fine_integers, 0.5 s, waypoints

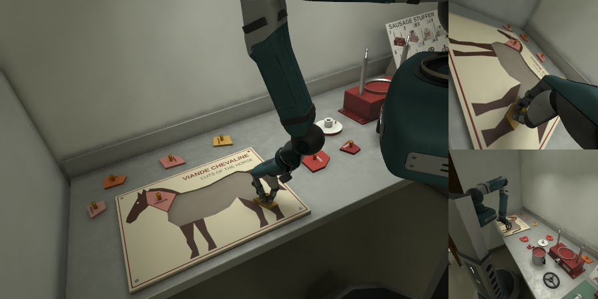R 412 20 38, -3 12 -99, 99 -16 -4, 6, tips 15 33 124, 23 48 125, 6 59 125. Base. Camera 132 556 637, 49 -66 -57, -85 -51 -14
41198,1970,3751,-23147,-19609,-864,607,1518,3266,12420,2279,4824,12501,620,5923,12538,0,0,0

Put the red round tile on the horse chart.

40337,-2058,8874,-25218,-18021,-3126,3990,1518,1960,12430,2363,7393,12548,622,7523,12536,15,0,3
